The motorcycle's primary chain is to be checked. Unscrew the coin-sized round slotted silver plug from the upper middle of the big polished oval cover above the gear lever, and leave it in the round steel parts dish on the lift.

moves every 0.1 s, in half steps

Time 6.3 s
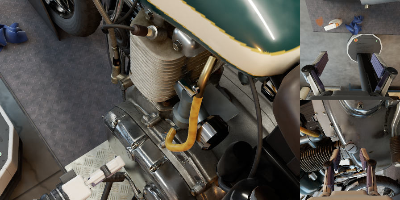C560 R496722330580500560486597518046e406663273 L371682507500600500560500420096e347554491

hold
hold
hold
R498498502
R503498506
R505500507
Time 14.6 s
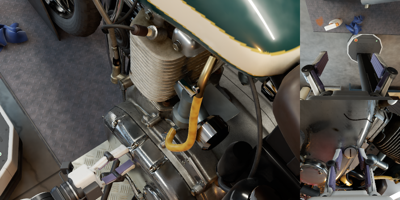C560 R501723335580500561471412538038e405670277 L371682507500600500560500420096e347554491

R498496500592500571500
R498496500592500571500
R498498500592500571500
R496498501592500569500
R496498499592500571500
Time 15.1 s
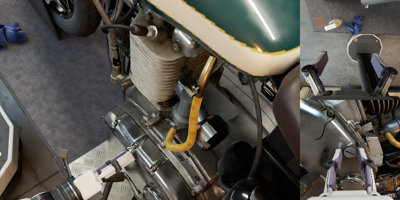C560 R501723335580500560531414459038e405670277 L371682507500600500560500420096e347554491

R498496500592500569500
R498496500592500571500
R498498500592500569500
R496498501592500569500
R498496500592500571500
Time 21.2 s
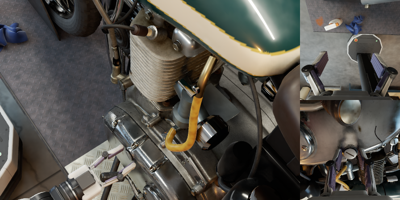C560 R501723335580501560441485579039e405670276 L371682507500600500560500420096e347554491

hold
hold
R498494500526500518500
R500492500561500544500
R500494500585500564500
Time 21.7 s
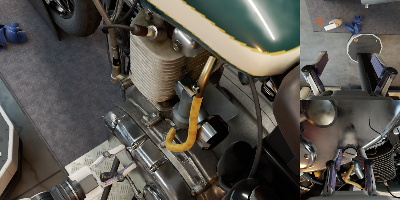C560 R501722335580500560447453570039e405670277 L371682507500600500560500420096e347554491

R500496500592500569500
R498498500594500570500
R498498498594500570500
R496496499592500571500
R498496500592500571500
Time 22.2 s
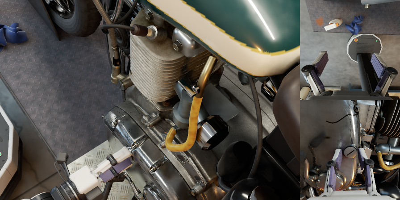C560 R501722334580500560497400503039e405670277 L371682507500600500560500420096e347554491

R498498500592500571500
R498498500592500569500
R496496501594500570500
R496496501594500570500
R498498500592500571500
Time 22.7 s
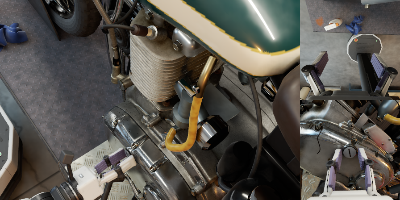C560 R501722335580500560550446433039e405670277 L371682507500600500560500420096e347554491

R498498500592500571500
R498496500592500571500
R496496501594500570500
R498498500594500570500
R498498500594500570500
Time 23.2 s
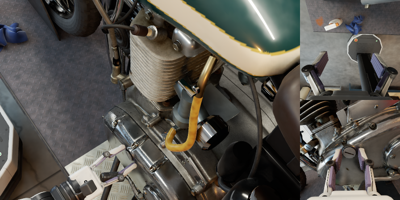C560 R502723335580500560554545428039e405670277 L371682507500600500560500420096e347554491

R498496500592498569500
R496496501594498570500
R498496500594500570500
R498498500592500571500
R496498501592500571500
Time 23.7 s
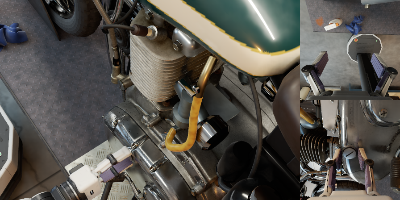C560 R502723335580500560504600494039e405670277 L371682507500600500560500420096e347554491

R496498499594500570500
R498496500594500570500
R500496500594500570500
R500496502592500571500
R498498502592500569500
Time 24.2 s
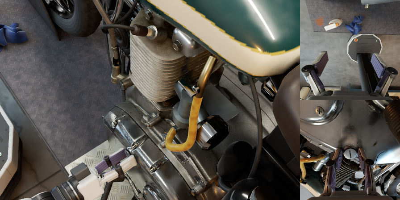C560 R502723335580500560450556566039e405670277 L371682507500600500560500420096e347554491

R498496502566500549500
R498496502531500523500
R498498500507500505479
hold
hold
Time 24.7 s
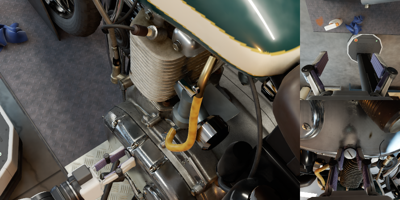C560 R501723335580500560443532576029e405670277 L370682508500600500560500420096e347554491

hold
hold
hold
R500496502465500474500
R500496500430500448500
R500496502411500433500
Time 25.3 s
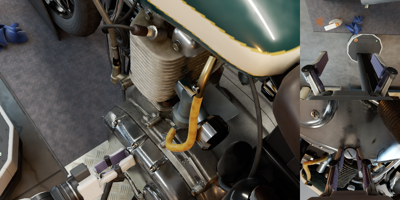C560 R501722335580500560454565561029e405670277 L371682507500600500560500420096e347554491

R500498502410500431500
R500498502410500431500
R500498500411500433500
R500498500411500433500
R500498500410500431500
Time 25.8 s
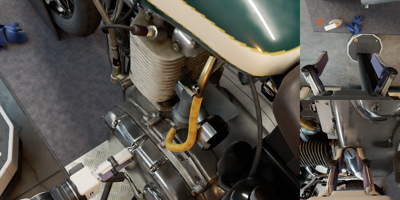C560 R501722335580499560508599491029e405670277 L370682508500600500560500420096e347554491

R500498500408500431500
R500498500411502433500
R500500500411502433500
R500500500410500431500
R500500500411500433500
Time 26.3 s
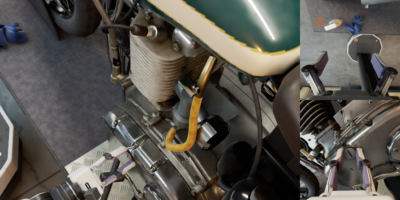C560 R501722335579499561555544429029e405670277 L370682508500600500560500420096e347554491

R500500500411502433500
R500500500411502433500
R500500500415502436500
R500500498443502457500
R498500498
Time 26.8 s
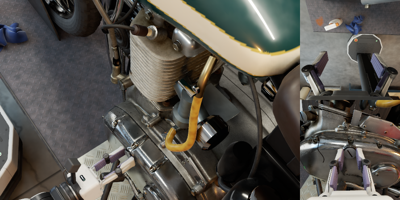C560 R501722335580499561557468425029e405670277 L371682508500600500560500420096e347554491

R497500496
R495500495
R495500495498500500500
hold
hold
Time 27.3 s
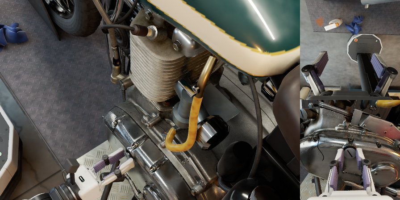C560 R501723334580500560557467425029e405669276 L371682507500600500560500420096e347554491

hold
hold
hold
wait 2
R496496503
hold
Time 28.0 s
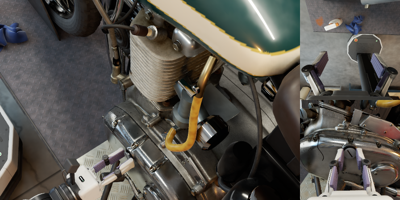C560 R501722334580500560557467425029e405669276 L371682507500600500560500420096e347554491

hold
hold
R486498492500502500500
R472496483499502504500
R449494479496506513500
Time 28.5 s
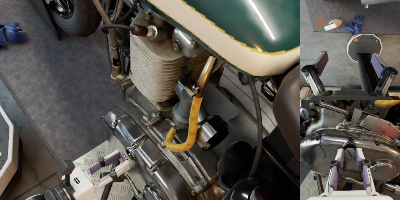C560 R497722332580503559557468424029e405666275 L371682507500600500560500420096e347554491

R432494484496510521500
R429494503494510523500
R441494521495508519500
R463494521496506511500
hold
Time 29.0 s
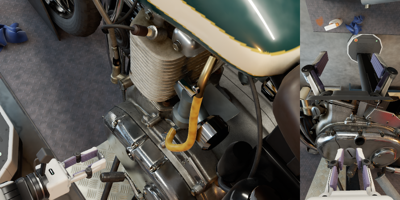C560 R484722333583518553556473421029e415645272 L371682508500600500560500420096e347554491

hold
hold
R498498500
R498496502
R496488509503498504500
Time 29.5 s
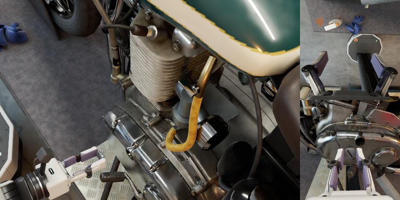C560 R484721334583517553556473421029e416645272 L371682507500600500560500420096e347554491

R491480518505498507500
R486482535508500513500
R476490549509500519500
R468502548508502521500e507498505
R461512544506502521500e436536463
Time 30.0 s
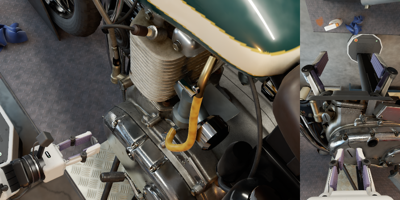C560 R479720343580526553558487420029e430636279 L371682508500600500560500420096e347554491

R456520538504502520500e401564449
R450526538502502520500e403570461
R448530536500502520500e414568475
R447532532497502519500
R444532528497502519500
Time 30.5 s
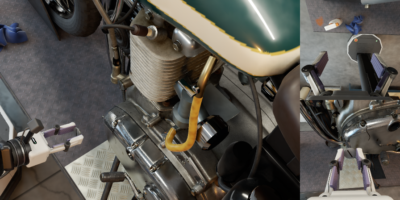C560 R467728352577539551556496418029e405653270 L371682508500600500560500420096e347554491

R441530523495500517500
R450524517497500515500
R464516513498500511500
R479508506
hold
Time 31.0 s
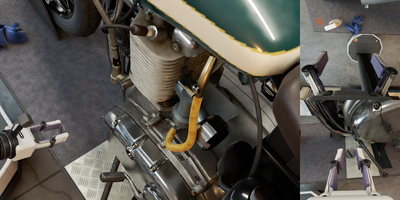C560 R458732355573547550556500417029e393662269 L371682507500600500560500420096e347554491

R498498500498500500500
hold
hold
hold
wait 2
R497500496
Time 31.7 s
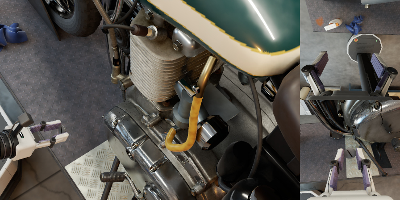C560 R458732355573547549556499417029e393662269 L371682507500600500560500420096e347554491

hold
hold
R498498500
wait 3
R499498496
R500496490500500502500
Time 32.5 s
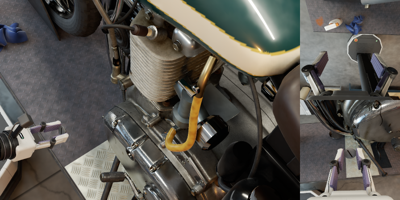C560 R458733355573547549556500417029e393661269 L371682507500600500560500420096e347554491

R503494483499502504500
R507494481499504506500
R506494479499504508500
R507492481498504511500
R508492486498504513500
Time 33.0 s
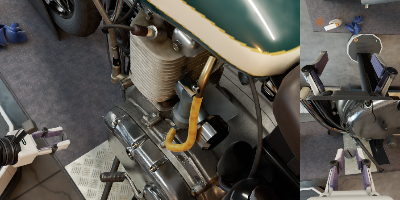C560 R460732350571552547554503416029e409648269 L371682507500600500560500420096e347554491

R507494493498504513500
R504496501498502513500
R498498513497502515500e623440575
R493500519497500515500e624450591
R489504526498500513500e614464601
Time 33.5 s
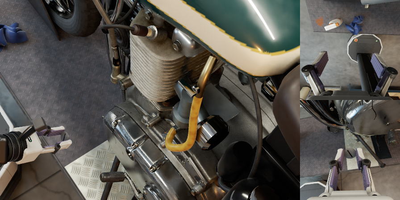C560 R461731351564561546552508415029e437633284 L371682507500600500560500420096e347554491

R485508531498500513500
R480510534498500511500
R477510531498500511500
R477512529497498509500
R478510524499498506500
